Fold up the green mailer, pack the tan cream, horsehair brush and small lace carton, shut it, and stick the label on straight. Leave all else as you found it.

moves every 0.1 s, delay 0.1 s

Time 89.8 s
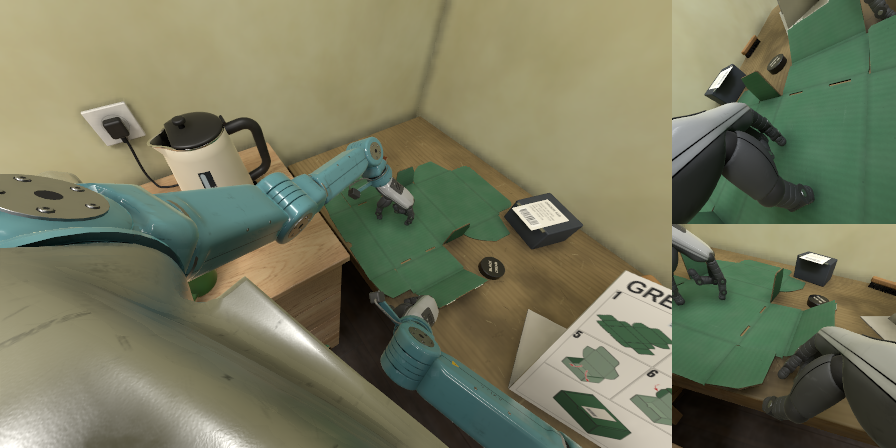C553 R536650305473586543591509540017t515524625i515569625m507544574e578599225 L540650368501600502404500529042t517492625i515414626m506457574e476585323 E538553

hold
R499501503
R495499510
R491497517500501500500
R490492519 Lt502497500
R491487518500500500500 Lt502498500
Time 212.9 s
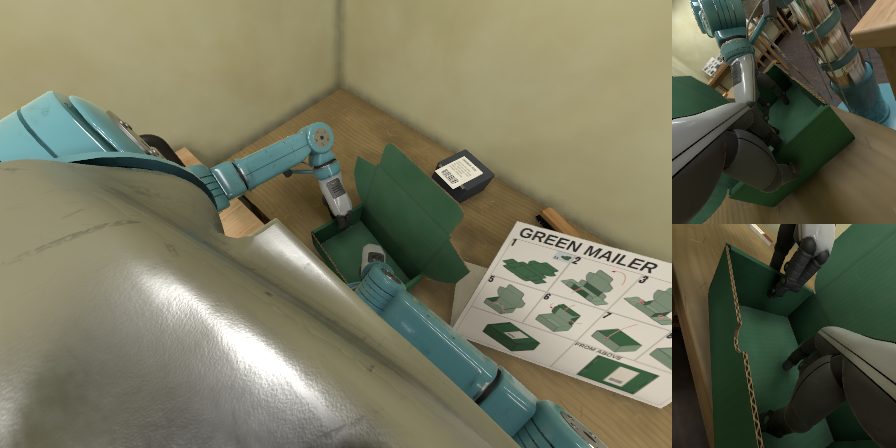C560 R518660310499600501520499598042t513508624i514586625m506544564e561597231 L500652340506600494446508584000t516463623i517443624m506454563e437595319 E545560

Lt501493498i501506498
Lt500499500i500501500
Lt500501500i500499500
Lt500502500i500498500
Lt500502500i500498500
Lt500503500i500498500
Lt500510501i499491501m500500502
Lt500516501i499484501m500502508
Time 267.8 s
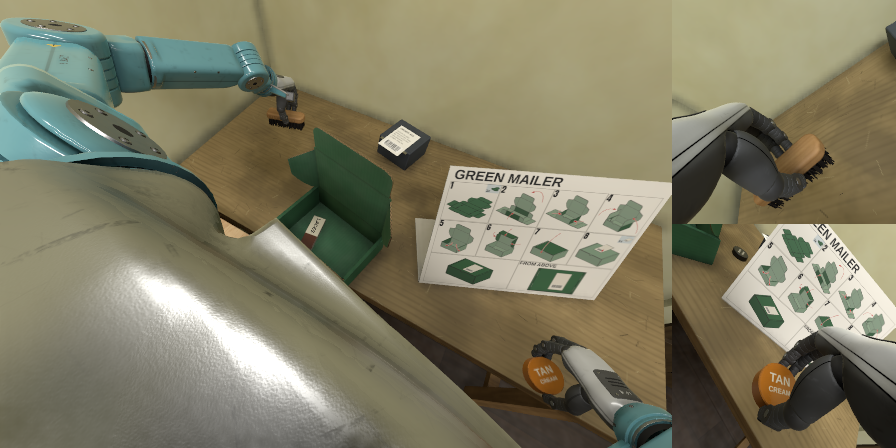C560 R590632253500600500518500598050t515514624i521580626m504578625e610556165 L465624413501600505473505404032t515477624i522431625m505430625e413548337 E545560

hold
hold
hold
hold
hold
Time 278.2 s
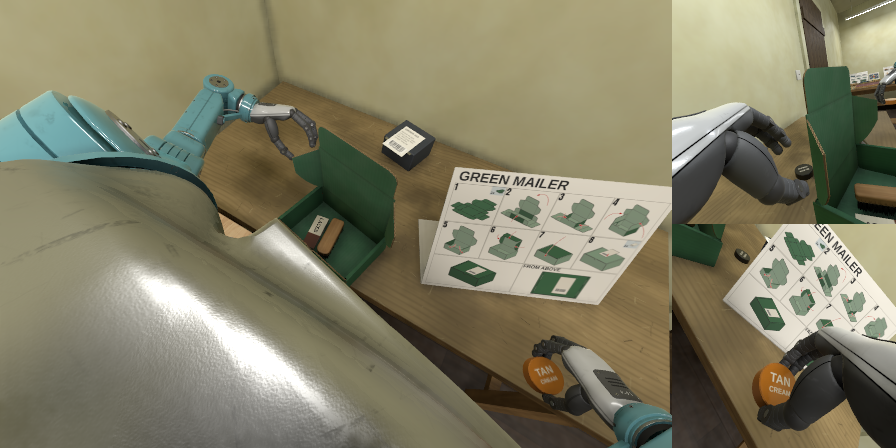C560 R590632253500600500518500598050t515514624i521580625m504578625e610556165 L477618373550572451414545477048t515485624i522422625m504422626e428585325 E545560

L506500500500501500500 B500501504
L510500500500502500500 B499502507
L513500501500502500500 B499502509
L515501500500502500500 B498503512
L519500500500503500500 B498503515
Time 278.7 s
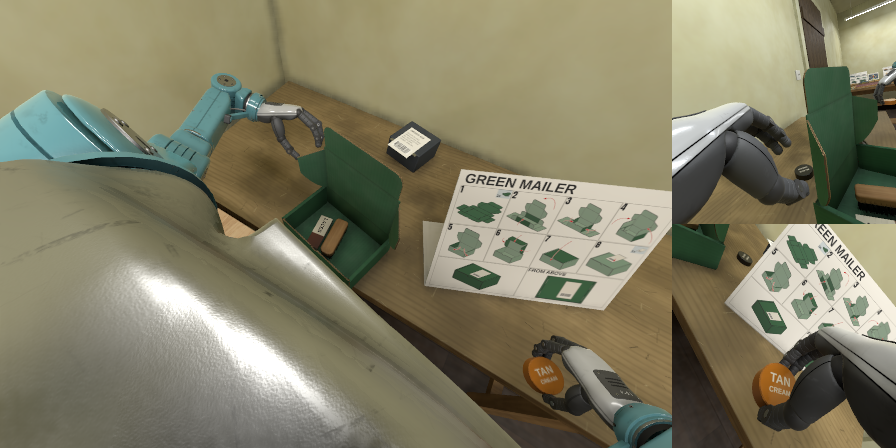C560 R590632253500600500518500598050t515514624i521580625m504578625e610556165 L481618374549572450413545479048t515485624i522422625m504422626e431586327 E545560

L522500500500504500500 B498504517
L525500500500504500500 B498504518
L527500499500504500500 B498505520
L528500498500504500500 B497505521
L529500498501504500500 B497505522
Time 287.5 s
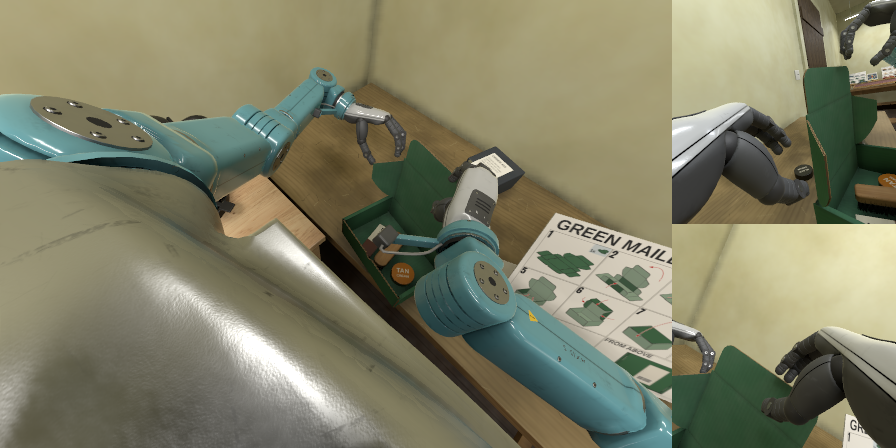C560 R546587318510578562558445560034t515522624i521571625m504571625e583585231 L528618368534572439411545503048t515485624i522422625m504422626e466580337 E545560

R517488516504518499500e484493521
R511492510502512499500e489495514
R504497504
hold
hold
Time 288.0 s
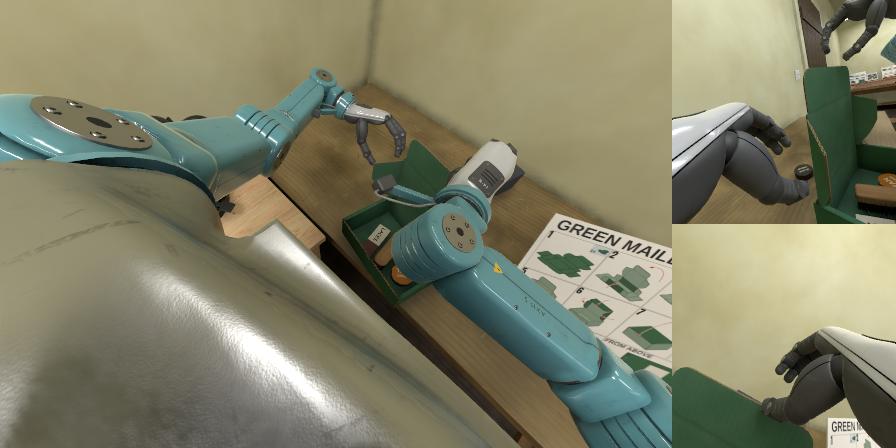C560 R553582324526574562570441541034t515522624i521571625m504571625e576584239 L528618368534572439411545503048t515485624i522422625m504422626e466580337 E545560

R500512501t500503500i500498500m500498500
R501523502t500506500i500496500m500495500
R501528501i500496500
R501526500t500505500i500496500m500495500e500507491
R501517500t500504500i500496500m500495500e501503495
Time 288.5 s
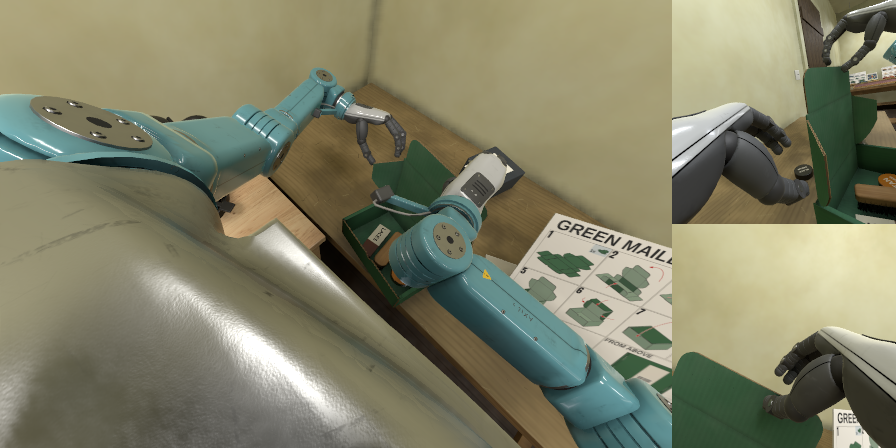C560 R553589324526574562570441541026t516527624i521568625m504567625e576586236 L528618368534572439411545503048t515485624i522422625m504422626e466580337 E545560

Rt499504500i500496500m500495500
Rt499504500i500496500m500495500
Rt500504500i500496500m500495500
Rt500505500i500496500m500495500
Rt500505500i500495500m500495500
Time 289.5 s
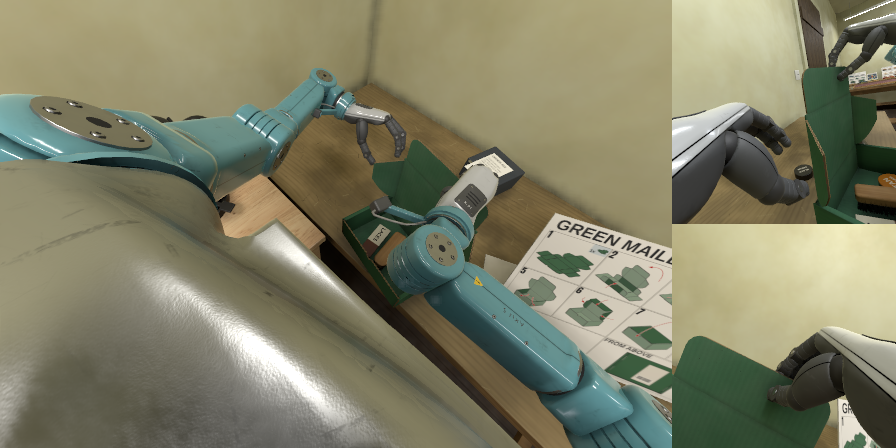C560 R553594325526574562570441541003t515538625i521558626m504553626e576587235 L528618368534572439411545503048t515485624i522422625m504422626e466580337 E545560

R491502495503500496500t502522490i499486494m500495496
R484503491505500492500t502522490i499486494
R480506489507500488500i499486494m501494497
R480508489508500486500
R481512489508500485500t502519492m501493497e484514493
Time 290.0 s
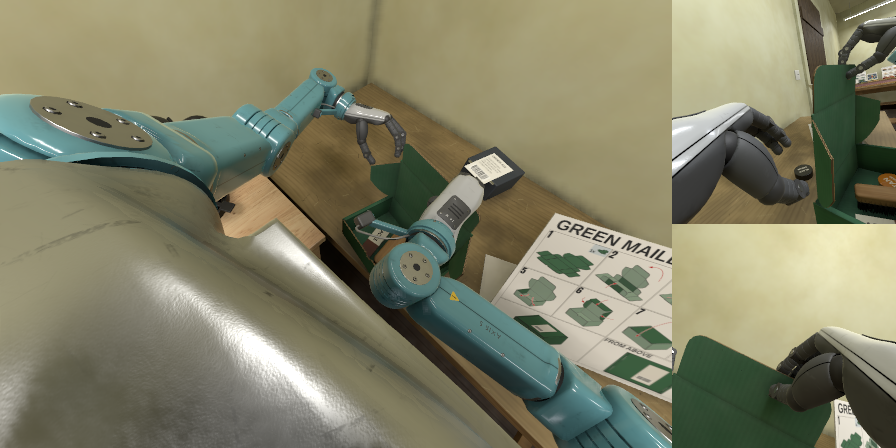C560 R548595322533567566563432537000t516541623i521556625m504553624e573589235 L528618368534572439411545503048t515485624i522422625m504422626e466580337 E545560

R482515490509500484500e481518488
R483518490509500484500e479520484
R486522492509500483500e479519483
R490525495509500483500t501516493i499484493e479517482
R494528497509500483500t500514494i499482493m500490495e479515484
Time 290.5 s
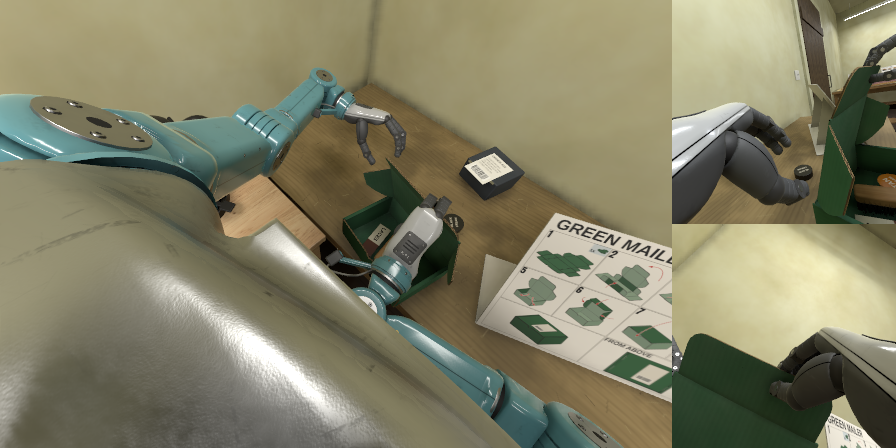C560 R539599316549542576541412523000t517544622i521558625m505555625e563598229 L528618368534572439411545503048t515485624i522422625m504422626e467580337 E545560

R497530499508500483500t500511495i498481492e478512487
R500529500507500484500e479509491
R501519501504500490500t500514494i497485493m500487493e486504495
hold
R503504501t502517493i500488495m501488494
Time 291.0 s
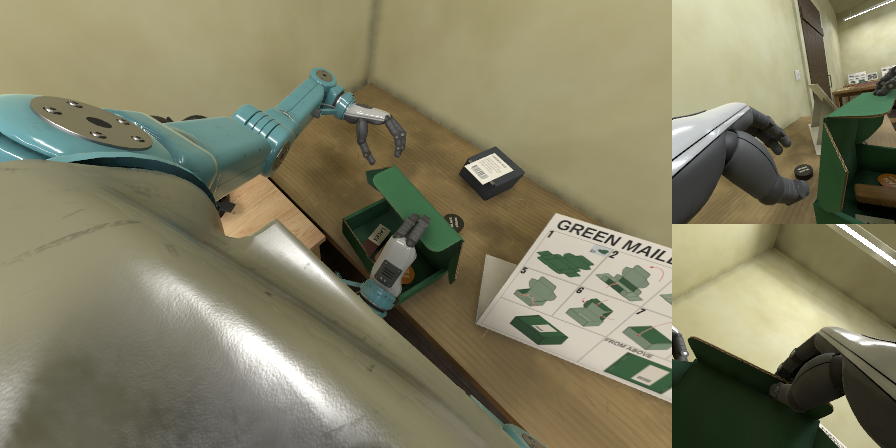C560 R536609315557515581515401508000t515542623i520554624m504556626e553603224 L528618368534572439411545503048t515485624i522422625m504422626e466580337 E545560

hold
R503503501t502513495i500491497m501491496
R502498501497500505500t500504499i499497499m500497499e500503493
R502493501495500508500t499499500i499500500m499500500e499506487
R502490501494499509500t500499500i499501500m499501500
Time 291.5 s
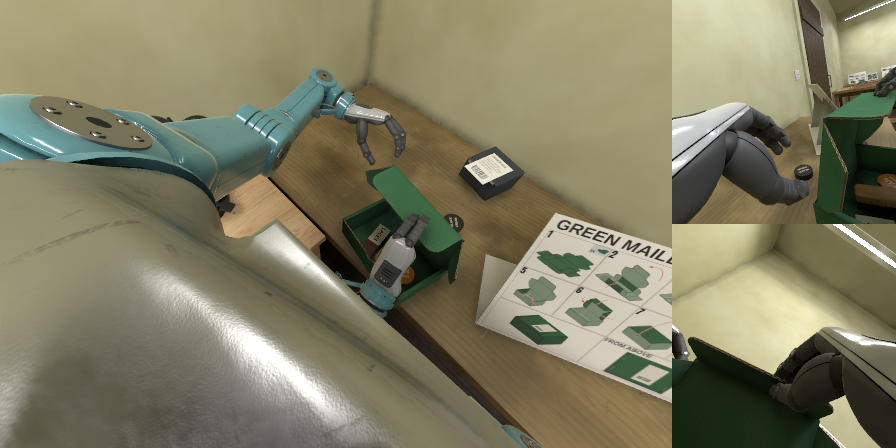C560 R536609315557517581516402509000t515541623i520555624m504556626e553603223 L528618368534572439411545503048t515485624i522422625m504422626e466580337 E545560

R503490501495497508500t500498500i500502500m499502500
R506490501498493506500t500497500i500502499m499502499
R508490501500490504500t500493500i500505499m500506499
R508490501501488502500t500487501i500513500m500512500
R508490501501487502500t501482501i501521500m501514500
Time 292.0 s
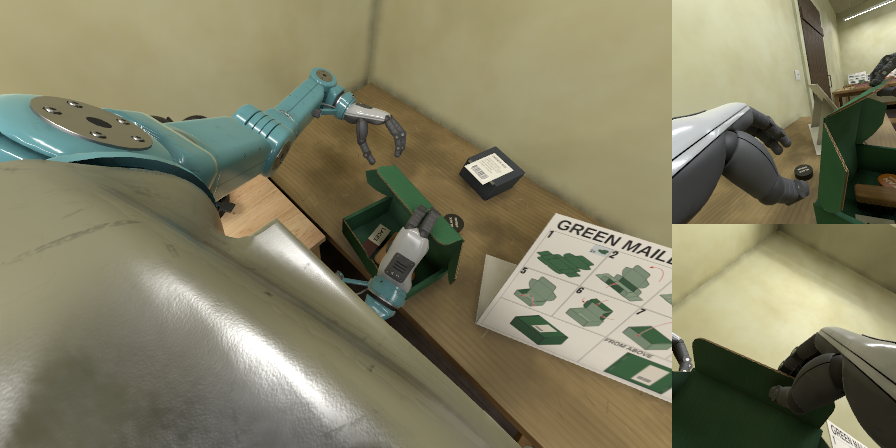C560 R537604315546528584526405517007t514538623i520560624m503560625e559604217 L528618368534572439411545503048t515485624i522422625m504422626e466580337 E545560

R507490501501486502500t501479501i501527499m501515500
R508490499501486502500t500481500i502527498m500516500
R511490488497486502500t500487500i501510500
R514491476493485502500i500497501m500507500
R517492470491484502500e548479466
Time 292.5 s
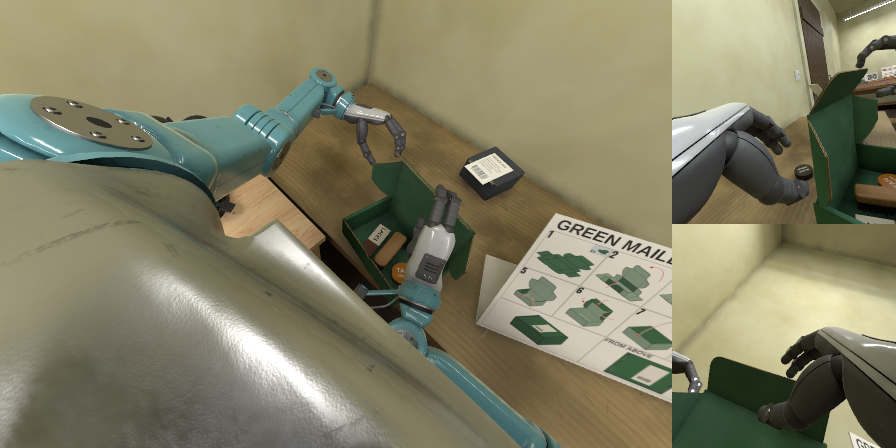C560 R541598314523530592525406524060t515512624i521593624m504582625e575601211 L528618368534572439411545503048t515485624i522422625m504422626e466580337 E545560

R519495471490485503500e547473467
R523500475488489507500
R525505479487492510500
R528509480487494512500
R530511481486495512500
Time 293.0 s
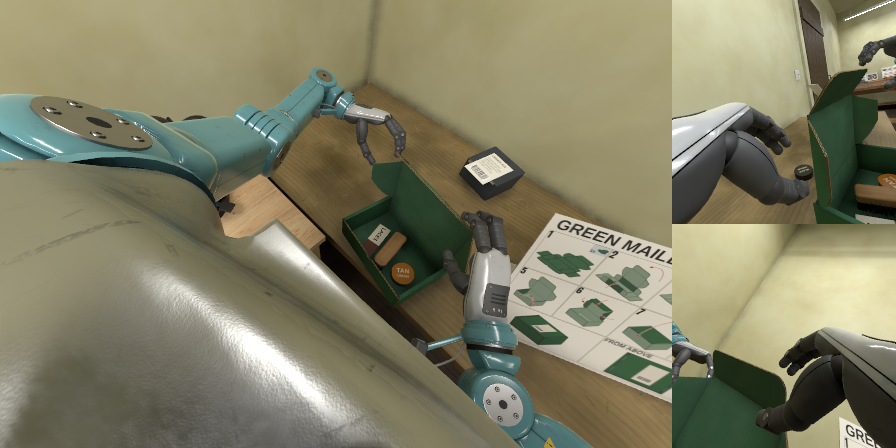C560 R551598300498549587526416548060t515509624i521585625m504584625e596588194 L528618368534572439411545503048t515485624i522422625m504422626e466580337 E545560

R530512482486495512500e522469474
R529513483486495512500e520468477
R527516487486496512500
R522522494486496511500
R513531507488496510500
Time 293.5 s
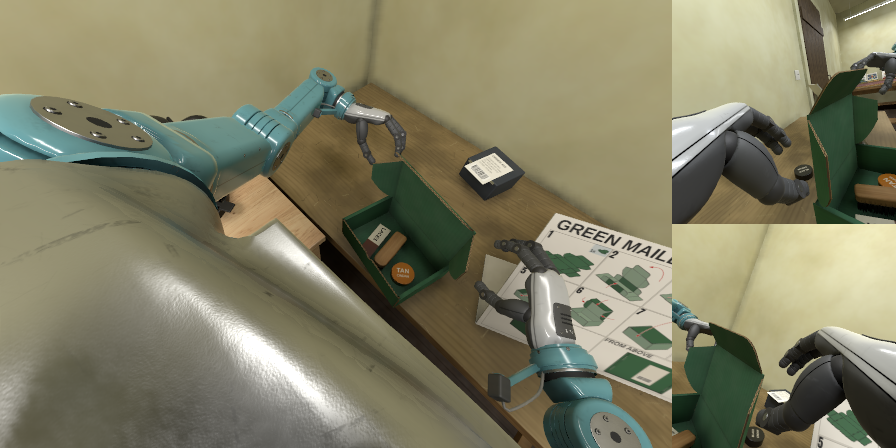C560 R565605290478567571537438570060t515509624i521585625m504584625e607573180 L528618368534572439411545503048t515485624i522422625m504422626e466580337 E545560

R506537516490496509500
R501526514493497506500
R500510506497499502500
hold
R500500499
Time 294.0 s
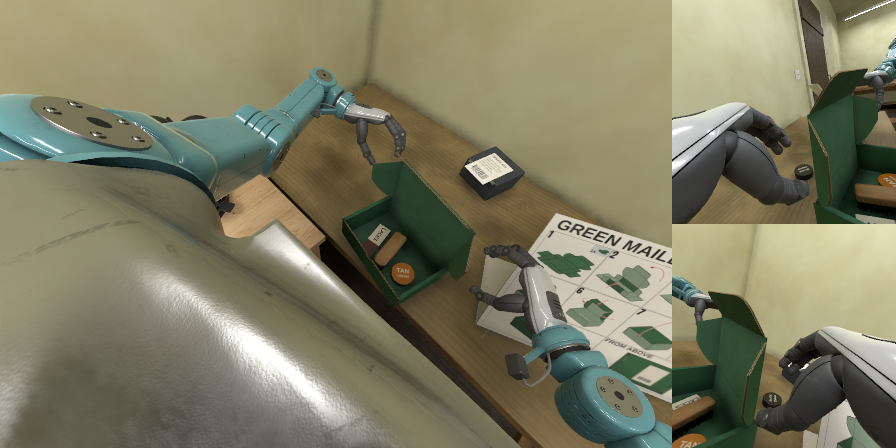C560 R568618294465573559539454580060t515509624i521585625m504584625e607573185 L528618368534572439410545503048t515485624i522422625m504422626e466580337 E545560

Lt500502500i500498500m500498500
R501500500500501500500 L499500500t500506500i500493500m500494500
R502500501500501501500 L497500499501500499500
R503499501 L497500499
R501499503500501501500e501498504 L499500497501500500500
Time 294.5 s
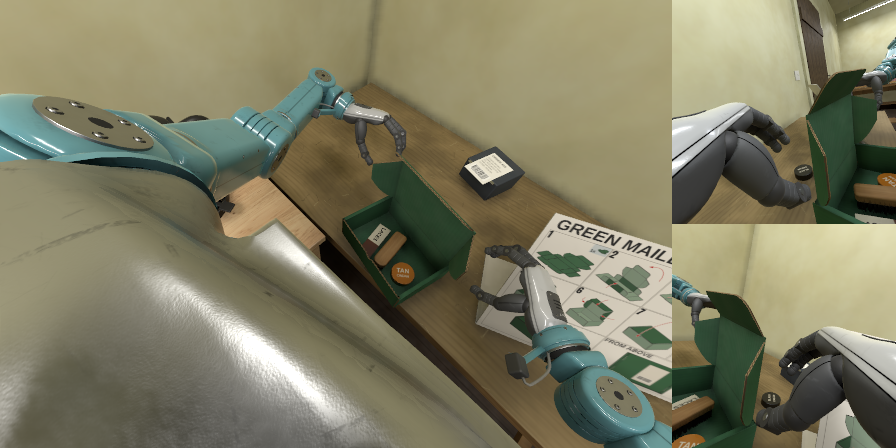C560 R569618294465573559540455579060t515509624i521585625m504584625e607573185 L527618367534572440411545503058t515490625i522416625m504417626e466580337 E545560

R496500510e501500513 L504501490
R489500518 L509501481
R485500522 L511501476
R483500522500499499500 L511500475
R482501520500498498500 L509500474501501499500
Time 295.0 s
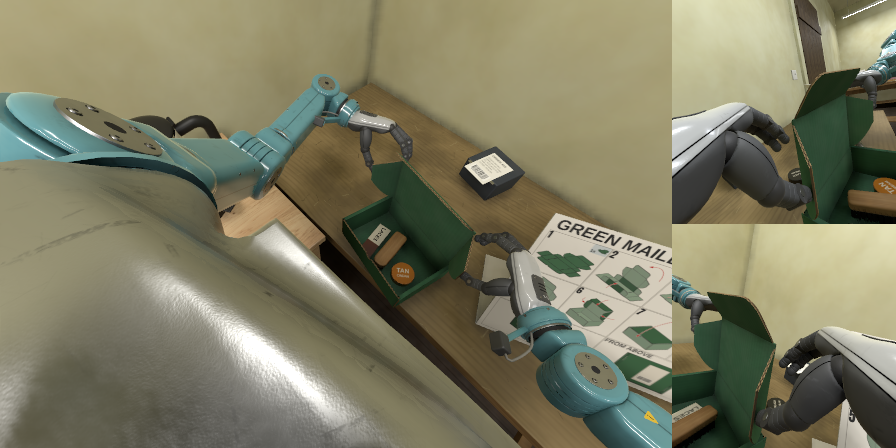C560 R564618302465572559541455579060t515509624i521585625m504584625e607575192 L530618359534573440411545503060t515491624i522415625m504416626e462588331 E545560

R480501517500498497500e495503526 L505501473503503498500t501500500
R478503511499497493500 L498504475506504496500
R477506503499495489500 L491507478509505495500
R476509497499494487500 L486510481512505494500i500501500
R477512493499495485500i500499501 L483513483513505493500t502498500
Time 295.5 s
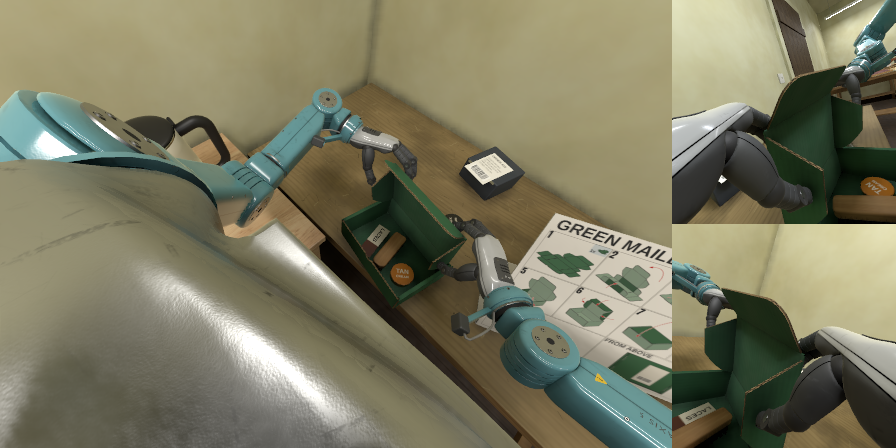C560 R554620307471577557530451582062t514508624i521585625m504584625e604576204 L530620347535577447414549514062t514492624i521415625m504416626e456596321 E545560

R478516491500498485500t502502500 L482516485513503493500i499502500
R479519491500500485500e487514510 L482519487513500492500
R481521492501502485500i501498500e484517510 L484521488512498491500t501498500
R484521493502503486500t502502500e482519508 L486521490511497491500
R490514495501503491500 L491514494507498495500
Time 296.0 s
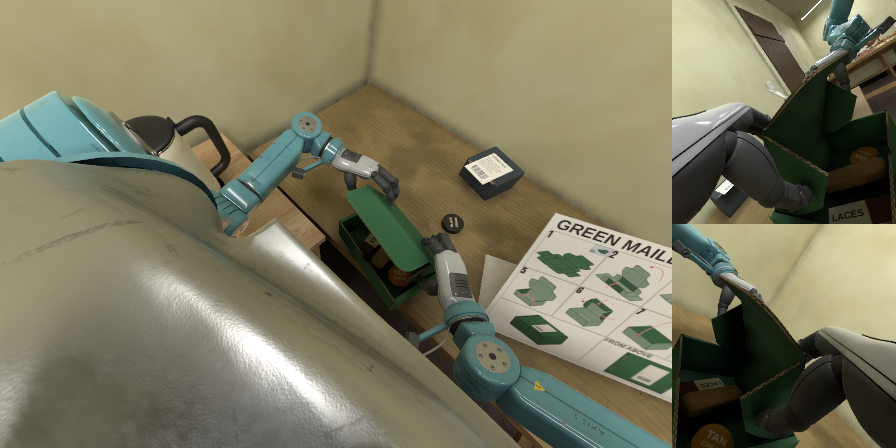C560 R544629303492582557515445582061t514509624i521585626m504584625e599582210 L522629341546582465421555527061t515491624i520415625m504416626e445602310 E545560

R496506498i500498500 L497505498503499498500t502498500i501502500
Rt502502500
R501501501500500500500
Rt502502500i500497499
hold
R501499499t502499501i500501500m500503500 Lt501500500i500499500m500498499
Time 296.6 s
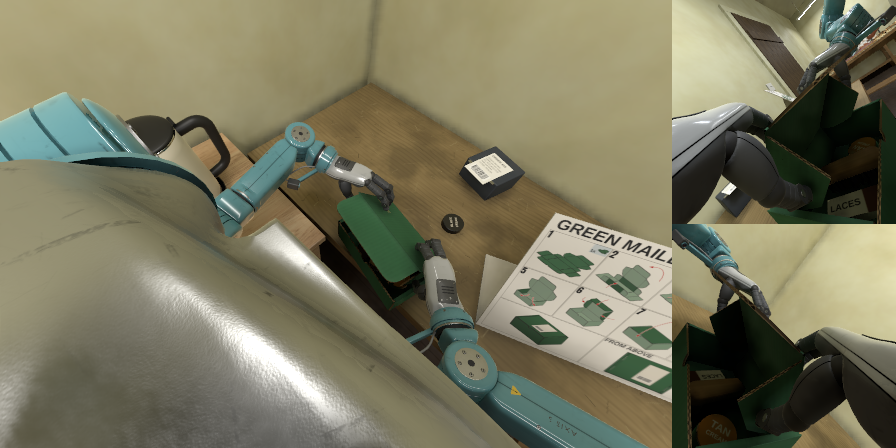C560 R542632302498582557513443581061t515509624i521585626m504584625e596585211 L520632340549582470423557529060t515491624i521416625m504416626e442603306 E545560

R506490492t501496500i500503500m500505500
R513479486t501496500i499504500 Lm500498500
R520469490497504501500t501497500e520478491 L500501499t501501500i500500501
R524464498493507501500t499498500i500502500e519473503
R518464508490509502500e513475516
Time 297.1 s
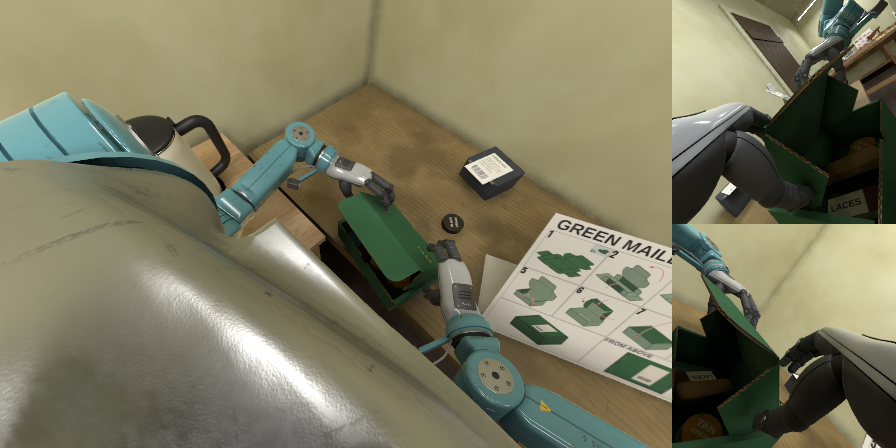C560 R547624298498583556515445582068t517505624i521588625m504589625e601580207 L520632340549582470423557529063t515492624i521414625m504414625e442603306 E545560

R509469514489511502500e503482529 Lt501500501i500501500
R494476522488512502500e490489544
R483483528487513502500e477495554
R475487530487513502500e467498557 Lt500499500i500499500
R470491529487513502500e460499555 Lt500494500i500502500m500502500
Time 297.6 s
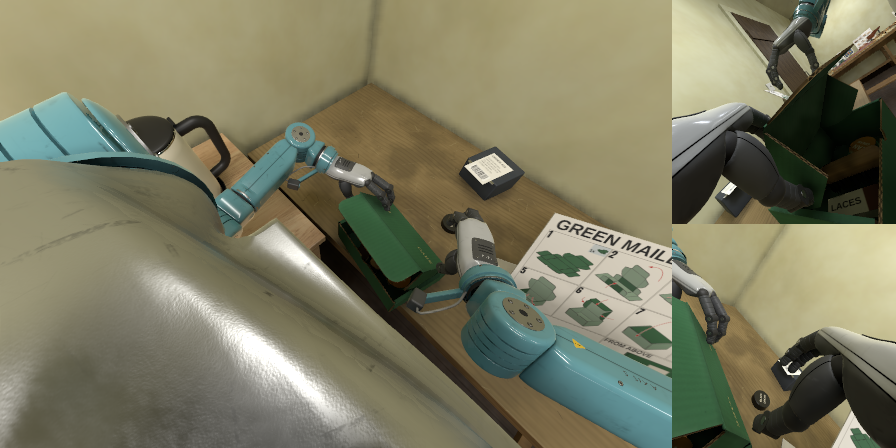C560 R549610306504592538534463586070t516504624i521589625m504589625e600572224 L520632340549582470423557529065t515493625i521413626m504414625e442603306 E545560

R465495527487512502500e453500551 Lt500488499i500506500m500504499
R460499525488512502500e447500546 Lt500492500i500505500m500503500
R455503523488512502500e441499541 Lt501493500i500506500m500503500
R454506520489511502500 L500500502t501495500i500507500m500503500
R462509508493507501500 L501499514501499501500t501496500i500506500
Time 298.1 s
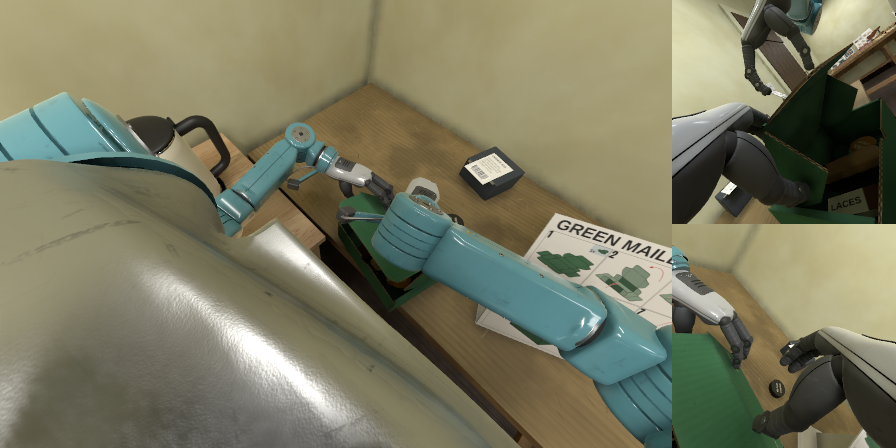C560 R531609319506599514554485583070t516504624i521589625m504589625e574572250 L520632340549582470423557529057t515487625i521413626m504417625e442603306 E545560

R474511496 L504500527503497503500t501498500
R488508494 L514508530505494505500t500498499m500502500
L522517527508492507500t500509500i500496500m500494501
L525522524509491508500
R500501500 L524523522509491508500m500494500
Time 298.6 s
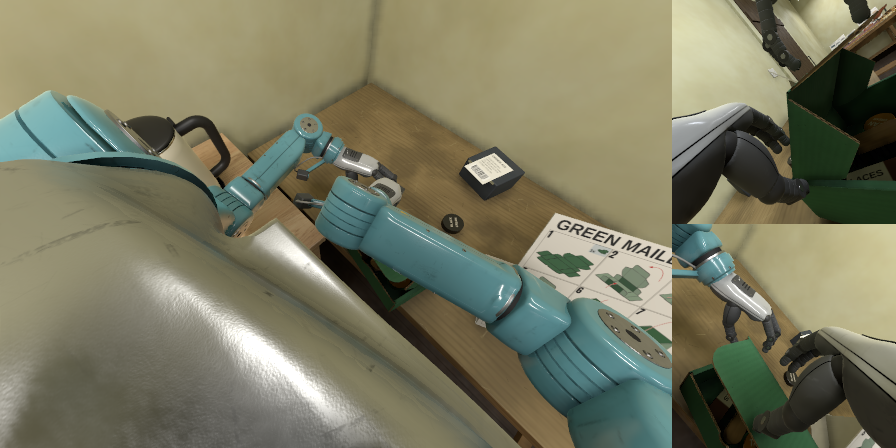C560 R519612320506600507560490580070t515504624i521589625m504589625e561573255 L525636352545587478417550527051t515485624i521418626m504419625e448601313 E545560

L517524511506494505500
L508524499503498502500
L500524492
Rt499500500 L498522491
L498513494
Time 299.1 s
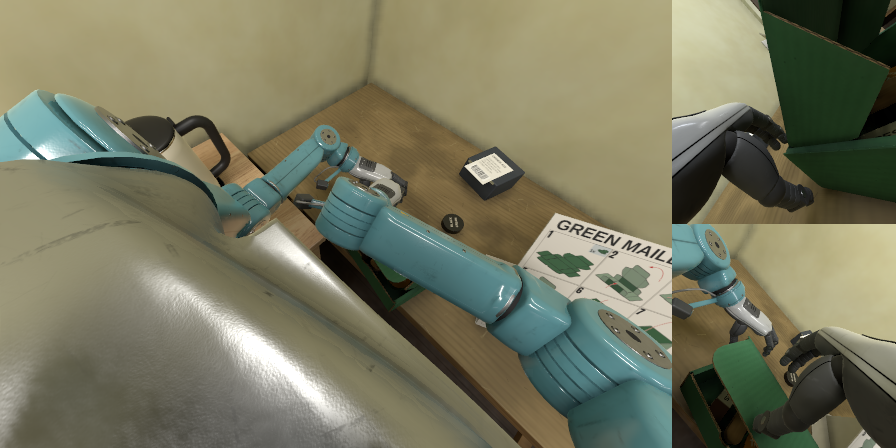C560 R519612320506600507559490580070t515504624i521589625m504589625e561573254 L532648356539591490412541524064t515493625i521414626m504413625e454601313 E545560

L499505497
hold
hold
R500508498501500500500
R500516497502500499500
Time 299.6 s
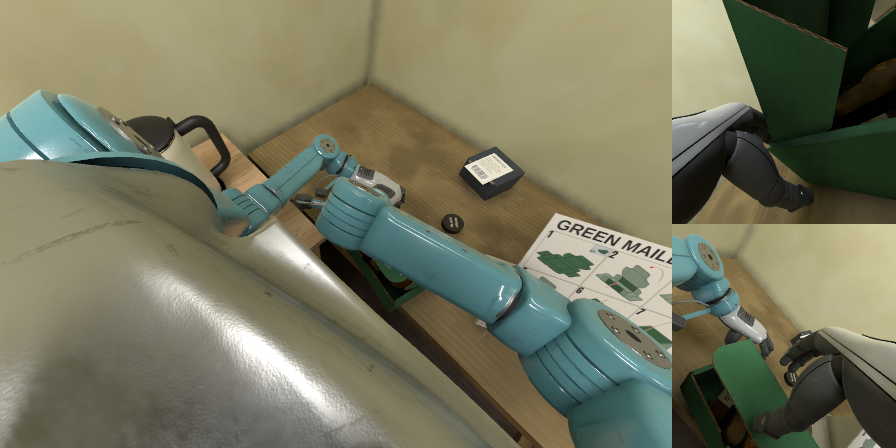C560 R519612320506600508560490580070t515504624i521589625m504589625e561573254 L531652355539591490412541524064t515493625i521414626m504413625e454602311 E545560

R501518497502500498500e497514492
R502515500502500498500e496514491
R504514501502500499500e496514491
R505514502502500499500e497514490
R507514503e499511492
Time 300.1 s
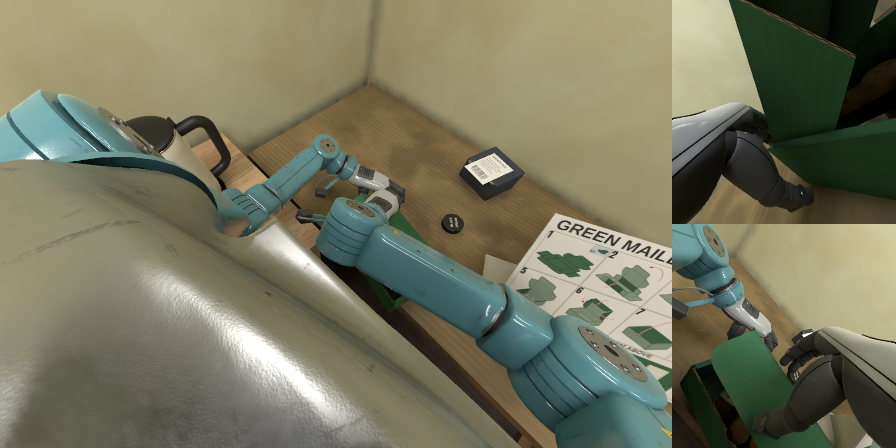C560 R519620319508599511559487579071t515503624i521589625m504589625e560579251 L531652355539591490412541524064t515493625i521414626m504413625e455602311 E545560

R508513504501500499500
R508513505t499503500
R508513505
R508514504500500500500t499505500
R507514504499500501500t499506500
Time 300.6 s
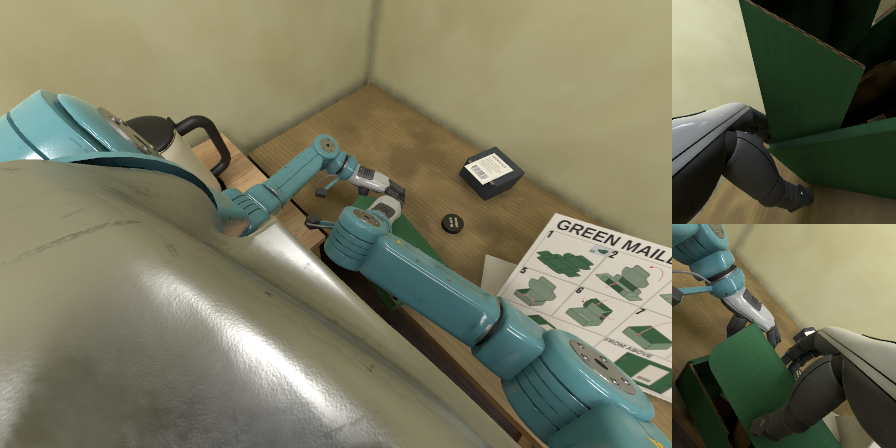C560 R522626321509599512559485579073t515501624i521589625m504589625e560583248 L531652355539591490412541524064t515493625i521414626m504413625e455602312 E545560

R507514504498500501500
R507513503t499507500i500499501 Li500499499
R503515501501500499500t499508500i500498501e497507494
R499517498504500497500i500497501e492514490
R496517496506500495500t499508501i500495501e489518487
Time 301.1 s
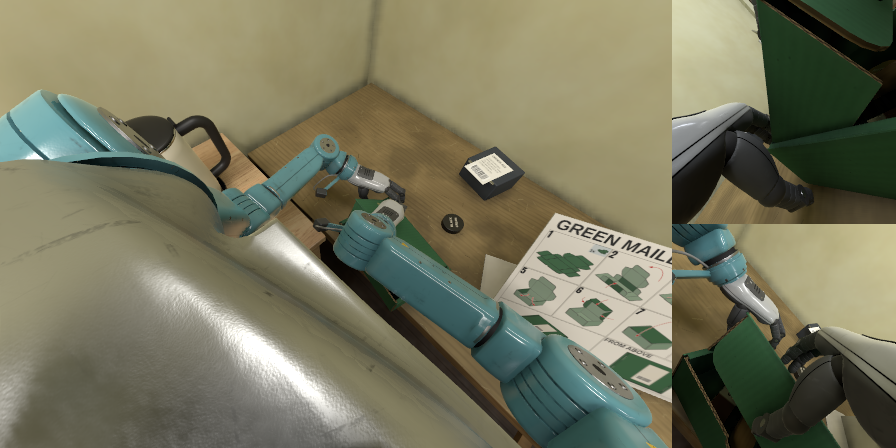C560 R525632323508599511559486579074t515502624i521592625m504590625e559584247 L531652355539591490412541524065t515493625i521413625m504413625e454602312 E545560

R496516496507500494500e488517486 L500500501i500500501
R498511498t499508501i500495501e492511490 Li500501501
R501507499501499499500i500494500m500498500e497504496
R502504500t499506500i500497500 Li500501500
Rt500508500i500495500m500497500
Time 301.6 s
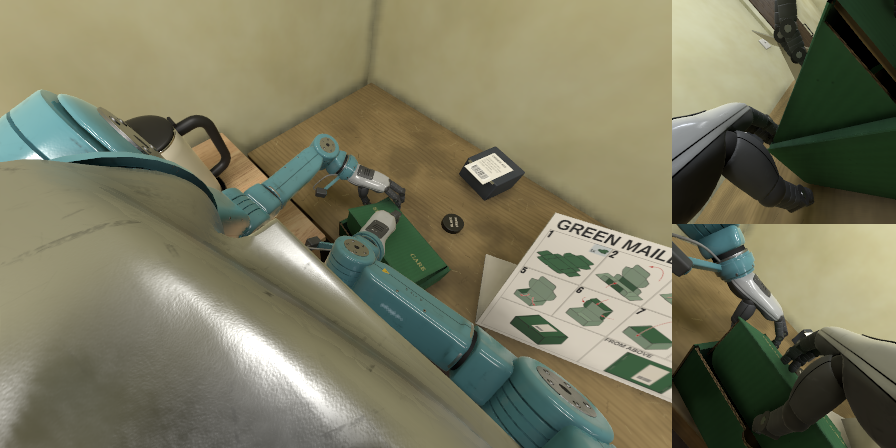C560 R523637322516596521558474577073t515504625i521592626m504591625e555591242 L531652355539591490412541524065t515493625i521413626m504413625e454602312 E545560

Ri500496501
R499503499497500502500t500504500i500498500m500499500
R494502495495500503500t500501500i500499500e501496505
R490502492492500506500t500498500i500501500m500501500e502493507 L501496503
R492504494488500508500t499498500e501494506 L502485509500499500500
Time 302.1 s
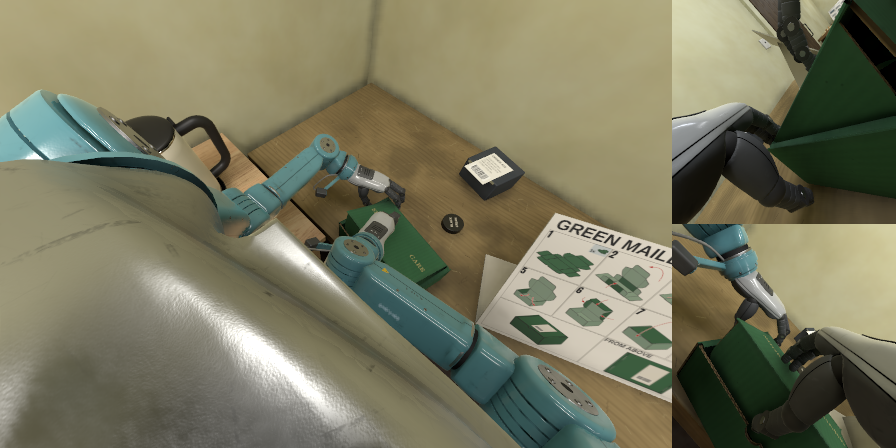C560 R521637320514597518558477578075t517503624i521594625m504593625e555590242 L531652355539591490412541524065t515493625i521414625m504413625e454602311 E545560

R495507497486500510500t499497500i500500501m501500500e500494506 L502475513
R498509500485500511500m500499500e501493507 L498471514
R499508501487500510500e501493507 L495469513
R499507501e501495505 L494469511
R499506500i500499499m500497500e501497502 L494474509
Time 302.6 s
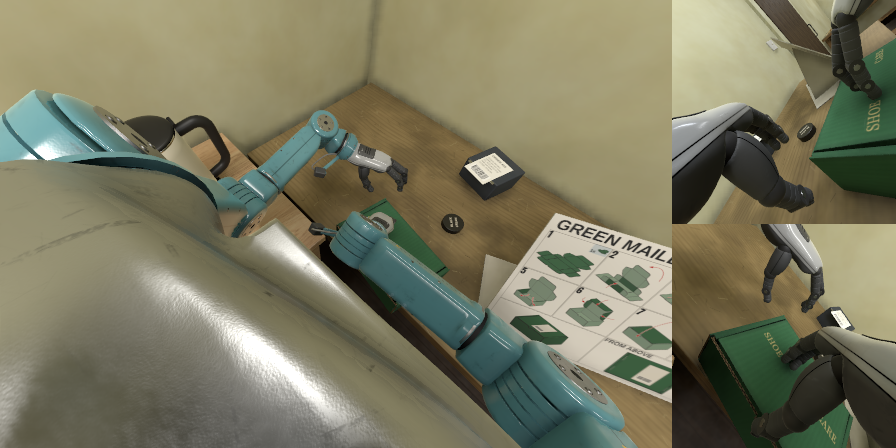C560 R519640318498600496559504580079t516501624i521595626m504595625e555587246 L530638361539591490412541523065t515493625i521414625m504413625e453600316 E545560

R499504499m500497501e501498501 L497486505
hold
Rm501496501 L500500500
hold
L500500500
hold
R499501499500499501500m500496500
R497497498502498500500
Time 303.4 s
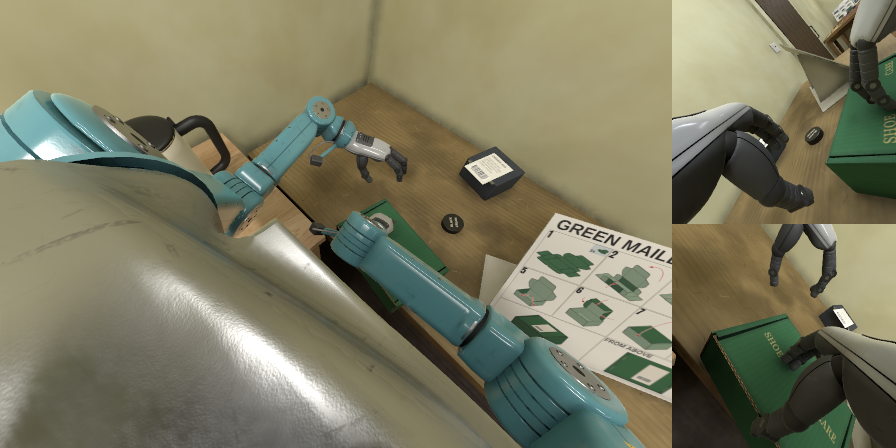C560 R519641319498600496560504580079t516500624i521594625m504594625e556586247 L529633363540591490412541523065t515493625i521414625m504413625e451598318 E545560

R498495496504496498500
R501498492509493495500m500501500e509510487
R504503489512491493500m500502500e511517478
R504506486513491493500i500499501e511520474
R503507486513491493500m500502500e510519473
